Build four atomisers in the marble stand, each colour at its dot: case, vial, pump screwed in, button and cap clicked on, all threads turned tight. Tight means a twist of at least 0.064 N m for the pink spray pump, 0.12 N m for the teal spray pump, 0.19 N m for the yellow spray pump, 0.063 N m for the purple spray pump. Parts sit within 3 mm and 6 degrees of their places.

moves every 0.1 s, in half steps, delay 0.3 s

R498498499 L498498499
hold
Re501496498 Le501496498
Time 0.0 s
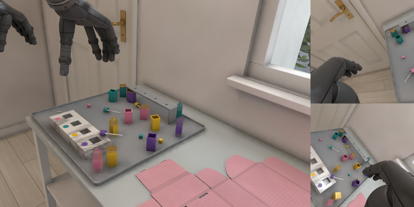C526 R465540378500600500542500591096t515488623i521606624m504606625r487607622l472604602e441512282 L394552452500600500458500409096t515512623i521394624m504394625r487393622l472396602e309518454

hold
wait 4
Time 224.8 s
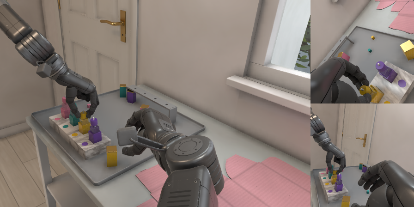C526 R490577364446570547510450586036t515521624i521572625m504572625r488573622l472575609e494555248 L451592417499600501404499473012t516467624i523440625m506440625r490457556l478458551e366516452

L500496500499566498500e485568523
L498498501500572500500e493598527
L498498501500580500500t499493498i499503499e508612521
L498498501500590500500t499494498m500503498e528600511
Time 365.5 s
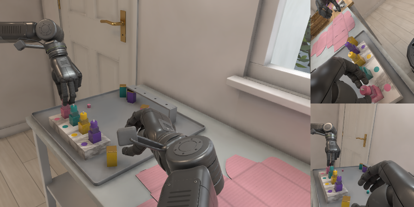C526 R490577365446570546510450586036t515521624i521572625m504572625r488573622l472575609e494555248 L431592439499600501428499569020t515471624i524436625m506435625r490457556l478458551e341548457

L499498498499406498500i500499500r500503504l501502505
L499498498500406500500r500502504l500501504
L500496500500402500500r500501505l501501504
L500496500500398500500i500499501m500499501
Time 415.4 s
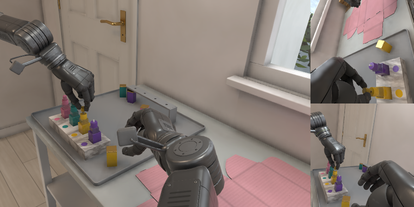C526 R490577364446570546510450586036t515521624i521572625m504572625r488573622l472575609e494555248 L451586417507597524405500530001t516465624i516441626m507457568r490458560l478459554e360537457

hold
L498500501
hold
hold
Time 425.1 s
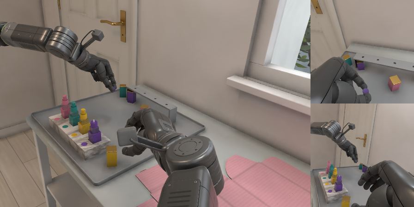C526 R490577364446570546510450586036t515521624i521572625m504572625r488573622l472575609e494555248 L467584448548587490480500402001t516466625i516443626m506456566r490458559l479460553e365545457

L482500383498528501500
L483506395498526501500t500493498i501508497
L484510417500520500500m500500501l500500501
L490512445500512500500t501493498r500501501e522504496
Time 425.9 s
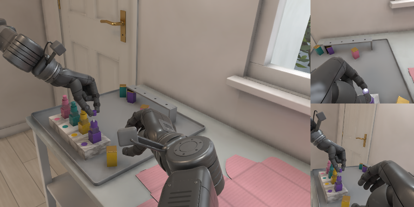C526 R490577364446570546510450586036t515521624i521572625m504572625r488573622l472575609e494555248 L461584408543587475448500414002t515467625i516444626m506456566r490458559l479460554e373546455

hold
L501500502501500502500
L501504504501500504500
L501506502
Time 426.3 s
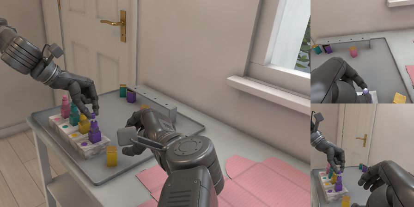C526 R490577364446570547510450586036t515521624i521572625m504572625r488573622l472575609e494555248 L461585406542587474447500415002t515467625i516443626m506456568r490459560l478460554e373546455

L498506501
L496506501
L496508501
L498508501
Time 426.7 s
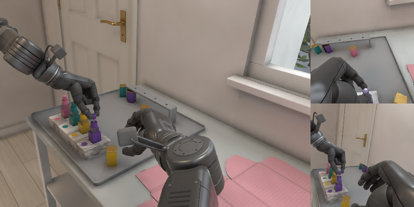C526 R490577364446570547510450586036t515521624i521572625m504572625r488573622l472575609e494555248 L461586407541588474447500415002t515467625i516443626m506456568r490459560l478460554e374545455

L498506501
L498504501
hold
hold
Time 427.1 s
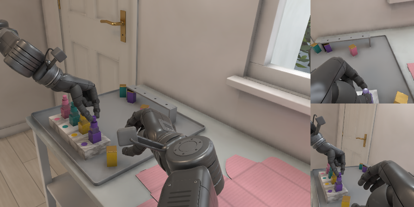C526 R490577364446570547510450586036t515521624i521572625m504572625r488573622l472575609e494555248 L461588407541588474447500415002t515467625i516443626m506456568r490459560l478460554e374547455

hold
Lt500496499i500504499
Lt499500500i500501500
Lt500501500i500499500
Lt500502500i500498500
Lt501502500i500498500
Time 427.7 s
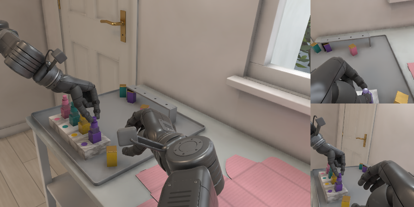C526 R490577364446570547510450586036t515521624i521572625m504572625r488573622l472575609e494555248 L461588407541588474447500415002t515467625i516443626m506456568r490459560l478460554e373547455

Lt500503500i499497500
Lt500505499i499493499m500500502r500500502l500500502
Lt500502499r500500503
Li500496499m500500502r500499503
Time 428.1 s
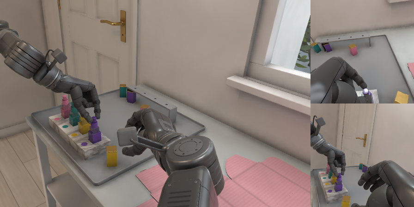C526 R490577364446570547510450586036t515521624i521572625m504572625r488573622l472575609e494555248 L461588407541588474447500415006t515469625i516441626m506456568r490459560l478460554e373547455

Lt500499500i500499500m500500502r500500502l500500502
L498486499502500501500m500500502r500500502
L498468499505500503500m500500502l500500502
L502454499514502505500m500500502r500500502
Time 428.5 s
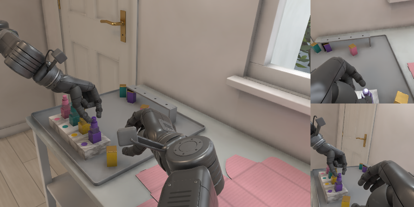C526 R490577364446570547510450586036t515521624i521572625m504572625r488573622l472575609e494555248 L461588407541588474447500415011t515472624i515435625m506456570r490458563l478460556e373547455

L505454505523502510500r500501501
L510462508533502514500m500500502r500501501l501501501e549446483
L513470509537500515500r500501501l501501501e554446477
L515474510538500513500e556452471
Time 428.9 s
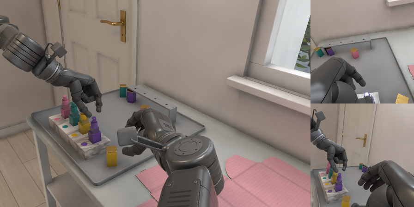C526 R490577364446570547510450586036t515521624i521572625m504572625r488573622l472575609e494555248 L461583407538590479446503416011t515471624i515435626m507456573r490459565l478460558e375544455

L516476512538498513500e553458472
L516480512538498513500e550460470
L518482514537496513500
L520484513538494513500
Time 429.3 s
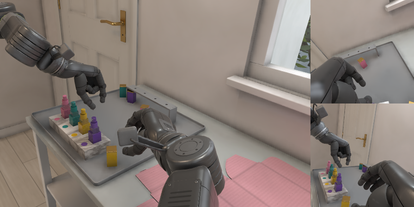C526 R490577364446570547510450586036t515521624i521572625m504572625r488573622l472575609e494555248 L464578409530595498445516418011t515471624i515435626m507456574r490460566l479461559e385534451

L521490515538492511500e551464460
L519498516538492511500e550456454
L517510516536492509500e549466452
L511514510529494507500
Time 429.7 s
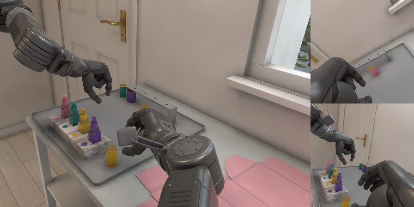C526 R490577364446570547510450586036t515521624i521572625m504572625r488573622l472575609e494555248 L467575413522595523445531423011t515471624i515435626m507456574r490460566l479461559e395527444

L505510505516496504500
hold
hold
hold
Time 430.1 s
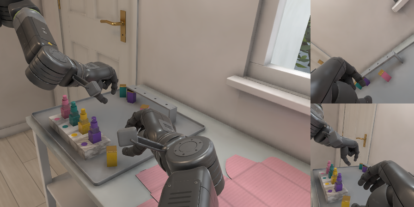C526 R490577364446570546510450586036t515521624i521572625m504572625r488573622l472575609e494555248 L471576416514587547446546429011t515471624i515435626m507456574r490460566l479461559e404521436

hold
Lt514495500i499489501m499501504r500500501
Lt538477492i500463497m498491530r499500517l500502505
Lt548459477i504441485m496449550r496473548l497494529
Lt534446462i510440474m497404530r492421545l487460544
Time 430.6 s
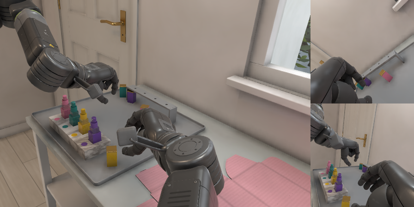C526 R490577364446570547510450586036t515521624i521572625m504572625r488573622l472575609e494555248 L471576417513587547446546429011t515471624i515435626m507456574r490460566l479461559e405521435

Lt502445457i509461477m500407497r494403513l478423522
Lt492466472i507483486m502447479r496427482l485426495
Lt487484488i504494493l496461485
Lt492496499m501492492r500490490l502491493
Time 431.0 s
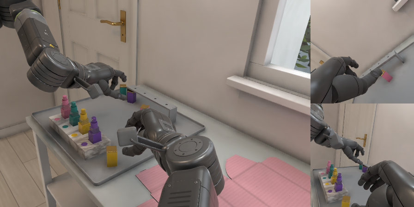C526 R490577364446570547510450586036t515521624i521572625m504572625r488573622l472575609e494555248 L471576417513587547446546429027t568432603i519376613m502404627r486430617l475453592e405521435

Li501498498l501495495
L498510501
L498526501m500499499
L498554499t500500499l499498498
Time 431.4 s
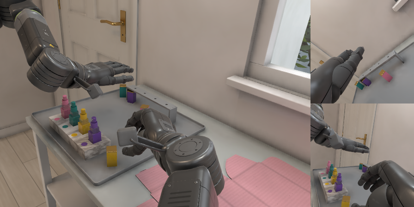C526 R490577364446570547510450586036t515521624i521572625m504572625r488573622l472575609e494555248 L471576417513587547446546429028t558397575i527358597m504350605r482357599l460382590e405521435

L498576499e519544495
L496588501e519548495
L496586501e519550493
L496570499t500499500l500499498e515546494
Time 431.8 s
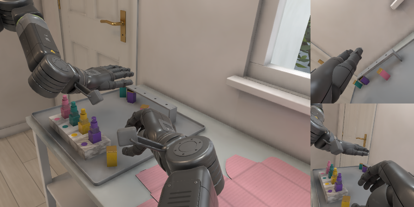C526 R490577364446570547510450586036t515521624i521572625m504572625r488573622l472575609e494555248 L471581417513587547446546429030t555396575i527357597m505346602r483356597l460377585e406525435

L498550499e511534495
L498526501e507518496
Ll500499499
Lt501501500
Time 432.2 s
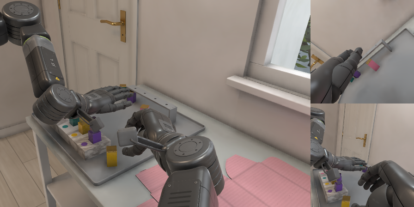C526 R490577364446570546510450586036t515521624i521572625m504572625r488573622l472575609e494555248 L471598416513587547446546429030t555396574i527357597m505346602r483356597l460377585e409534434

hold
Lt501500500l500499498
hold
Lt499500500
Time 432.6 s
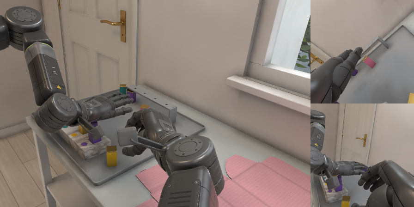C526 R490577364446570547510450586036t515521624i521572625m504572625r488573622l472575609e495555248 L471601417513587547446546429029t555396574i527357597m505346602r483356597l460377586e410536434

L498508501l500499499
L498518501
L498526499l499498498
L498528501l499498498
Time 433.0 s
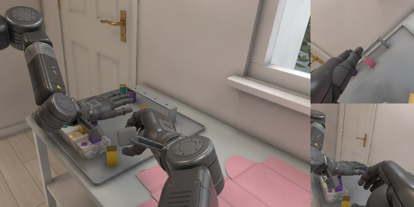C526 R490577364446570547510450586036t515521624i521572625m504572625r488573622l472575609e494555248 L471601417513587547446546429030t556396574i527357597m505346602r483356597l461378587e410536434

L498526501
L498522501
L496522499l500501500
L496524501l500501501
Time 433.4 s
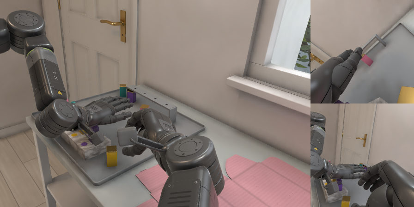C526 R490577364446570547510450586036t515521624i521572625m504572625r488573622l472575609e495555248 L471606416513587547446546429030t555396574i527357597m505346602r483356597l460377585e411539433

L496528501e505514495
L497532503501500498500e508516492
L498530501498500492500
L500528500496500486500
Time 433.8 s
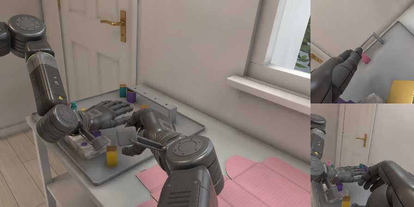C526 R490577364446570547510450586036t515521624i521572625m504572625r488573622l472575609e495555248 L471609416513587547446546429030t555396574i527357597m505346602r483356597l460377584e411542433

L502526501495500483500
L504526501497498482500
L502526501500498485500
hold
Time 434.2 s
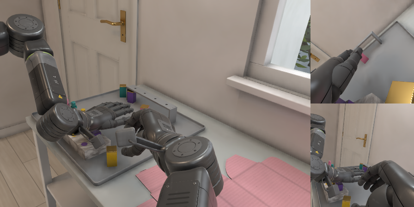C526 R490577364446570547510450586036t515521624i521572625m504572625r488573622l472575609e495555248 L472609416515589543447544427030t555396574i527357597m505346602r483356597l460377585e410542434

L497528503
hold
hold
L497506503
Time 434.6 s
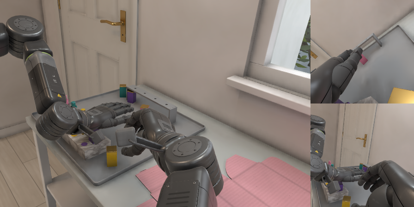C526 R490577364446570547510450586036t515521624i521572625m504572625r488573622l472575609e495555248 L473609415520590540450544425030t555396574i527357597m505346602r483356597l460377585e409543435

L493482506e500486500
L485456521508500498500e488464509
L469434533511500501500e471448522
L450442546510500508500e458450530
L440468553511500510500e453464533
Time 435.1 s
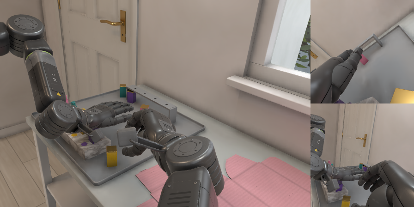C526 R490578364446570546510450586036t515521624i521572625m504572625r488573622l472575609e495555248 L472607415520590540450544426030t555396574i527357597m505346602r483356597l460377585e409542435

L449500549509500510500
L467516533506500507500
L485518514
hold
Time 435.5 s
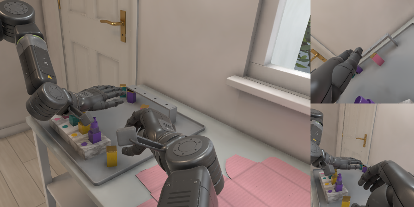C526 R490577364446570547510450586036t515521624i521572625m504572625r488573622l472575609e494555248 L463599425516588546448547429030t555396574i527357597m505346602r483356597l460377585e402533441

hold
L496498501
hold
L498504501
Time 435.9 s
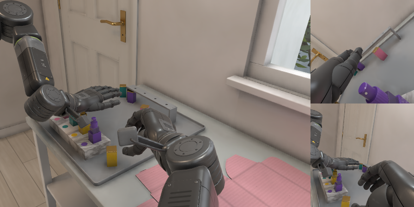C526 R490577364446570547510450586036t515521624i521572625m504572625r488573622l472575609e494555248 L461601428514587547446547430030t555396574i527357597m505346602r483356597l460377585e399534443

L498514501
L498524499
L498528501
L498528499
